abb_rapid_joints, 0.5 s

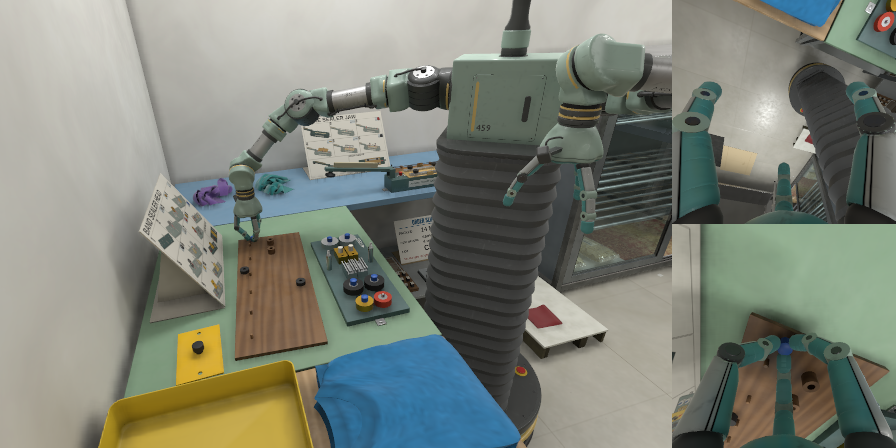R joints 64 80 -124 50 -60 52 -1, 241 -745 27, 0 0 -100, -50 87 0, 13, tips 0 -13 147, 14 8 146, -12 7 146. L joints 100 33 -84 113 -119 120 -50, 436 122 360, 0 0 -100, 0 -100 0, 142, tips 0 82 147, 71 -41 147, -71 -41 147. Torso joints 496. Base. Camera 1192 28 674, -80 -38 -46, -41 91 -4
T_ROB_R: MoveAbsJ [64.0,80.2,-123.9,50.4,-59.7,51.8,-1.0], vmax, fine, tool0;
T_ROB_R: g_MoveTo 12.9;
T_ROB_R: Set_thumb [0.0,-13.5,146.5];
T_ROB_R: Set_index [13.5,7.8,146.1];
T_ROB_R: Set_middle [-12.4,7.0,146.4];
T_ROB_L: MoveAbsJ [99.6,33.1,-84.1,112.6,-119.1,119.8,-50.1], vmax, fine, tool0;
T_ROB_L: g_MoveTo 142.1;
T_ROB_L: Set_thumb [0.0,82.0,146.6];
T_ROB_L: Set_index [71.1,-41.1,146.5];
T_ROB_L: Set_middle [-71.1,-41.0,146.5];
Set_torso [496.5];
Set_base [0.0,0.0,0.0];

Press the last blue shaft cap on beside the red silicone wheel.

T_ROB_R: MoveAbsJ [73.9,85.8,-123.9,59.0,-74.6,55.8,7.0], vmax, fine, tool0;
T_ROB_R: g_MoveTo 0.0;
T_ROB_R: Set_thumb [0.0,-3.3,141.1];
T_ROB_R: Set_index [0.4,0.4,139.1];
T_ROB_R: Set_middle [0.7,-0.2,138.3];
T_ROB_L: MoveAbsJ [99.6,33.1,-84.1,112.7,-119.1,119.8,-50.1], vmax, fine, tool0;
Set_base [-0.2,-0.1,0.0];
